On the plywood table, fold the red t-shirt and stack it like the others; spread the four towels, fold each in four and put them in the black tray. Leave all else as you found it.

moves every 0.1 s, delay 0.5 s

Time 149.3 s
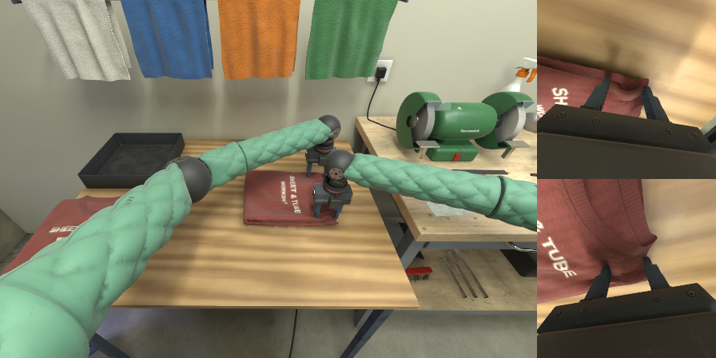C541 R548662385497600500600503501047e656592320 L548662436495600500600505501056e449599359 E500541

R495503499500500501492 L495502499500500500490
R495502499 L495501499500500500490
R495502498500500500492 L495502499500500501492
R495502498 L495502499
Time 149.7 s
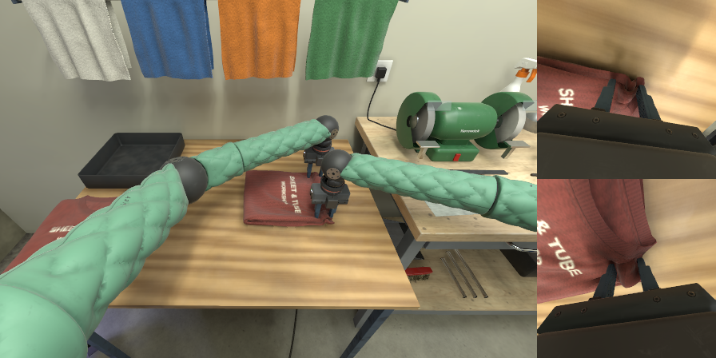C541 R546662385497600500600503501031e655592321 L545662436494600500600506501033e447599360 E500541

R496503498499500500490 L496502499501500500492
R497503499499500501490 L496501499501500500500
R496502498 L496502499500500501493
L496502500500500501493
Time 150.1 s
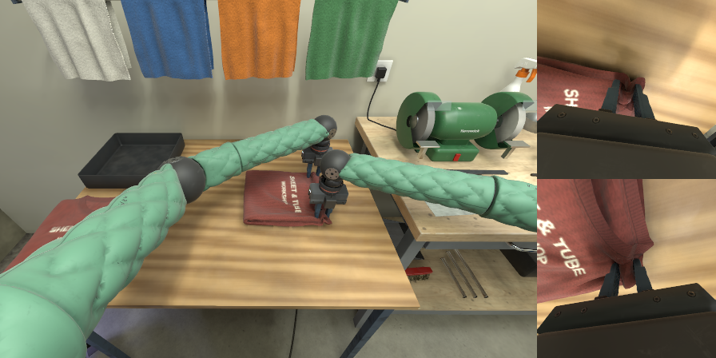C541 R544662385496600501600504501019e654592321 L544662436493600500600507501018e446599360 E500541

R497503498500500500494 L497502500500500500494
L497502499501499500494
R498502498500500501494 L497502499501499501495
R498502498499500501494
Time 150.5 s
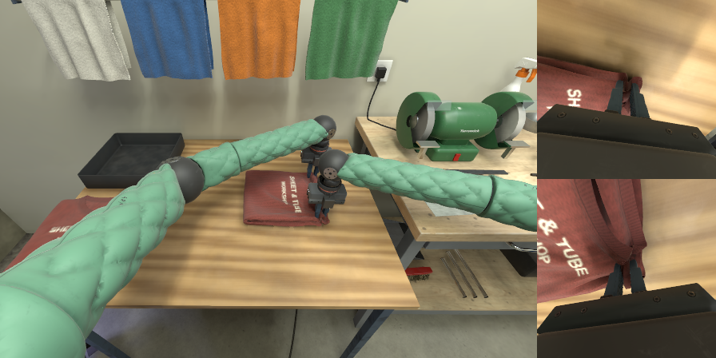C541 R544662385495600500600505500013e654593322 L543662436493600500600507501011e445599360 E500541

R498503498499500500494 L498502499500500500500
hold
R498502498500500500500
hold
